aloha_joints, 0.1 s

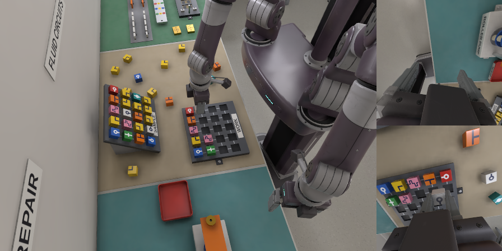R joints -26 16 36 107 -1 21 39, 350 -48 82, 1 -1 -100, -20 -98 1, 29. L joints 46 11 15 124 0 31 19, 266 401 167, -1 -1 -100, 91 -42 0, 94. Torso joints 751. Base. Camera 572 498 868, -17 -52 -84, -94 34 -2
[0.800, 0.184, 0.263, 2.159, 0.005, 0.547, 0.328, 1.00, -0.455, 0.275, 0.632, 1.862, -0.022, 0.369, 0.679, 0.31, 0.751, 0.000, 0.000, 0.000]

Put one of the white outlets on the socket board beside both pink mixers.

[0.801, 0.185, 0.263, 2.159, 0.007, 0.548, 0.326, 1.00, -0.581, 0.354, 0.601, 1.768, -0.001, 0.419, 0.767, 0.00, 0.751, 0.000, 0.000, 0.000]
